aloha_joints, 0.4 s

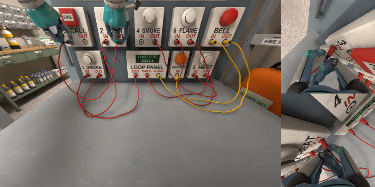R joints 113 8 -103 53 92 -53 -103, 619 94 226, 59 14 -79, -81 10 -58, 0, tips 0 24 79, 9 0 125, 0 -5 96, -8 0 125. L joints 114 64 -122 95 83 -38 -120, 620 317 227, 61 0 -79, 79 1 61, 0, tips 0 -24 79, 17 0 124, 0 5 96, -17 0 124. Torso joints 471. Base. Head 0 32. Camera 165 0 246, 85 0 -53, 0 -100 0
[1.992, 1.121, -2.129, 1.650, 1.455, -0.662, -2.090, 0.00, 0.000, -0.024, 0.079, 0.017, 0.000, 0.124, 0.000, 0.005, 0.096, -0.017, 0.000, 0.124, 1.964, 0.134, -1.796, 0.918, 1.610, -0.920, -1.789, 0.00, 0.000, 0.024, 0.079, 0.009, 0.000, 0.125, 0.000, -0.005, 0.096, -0.008, 0.000, 0.125, 0.471, 0.000, 0.000, 0.000, 0.000, 0.556]

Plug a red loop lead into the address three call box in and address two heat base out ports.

[1.992, 1.121, -2.129, 1.650, 1.455, -0.663, -2.090, 0.00, 0.000, -0.024, 0.084, 0.017, 0.000, 0.123, 0.000, 0.012, 0.086, -0.017, 0.000, 0.124, 1.962, 0.133, -1.797, 0.913, 1.608, -0.919, -1.791, 0.00, 0.000, 0.024, 0.084, 0.015, 0.000, 0.125, 0.000, -0.012, 0.086, -0.016, 0.000, 0.125, 0.470, 0.000, 0.000, 0.000, 0.000, 0.555]
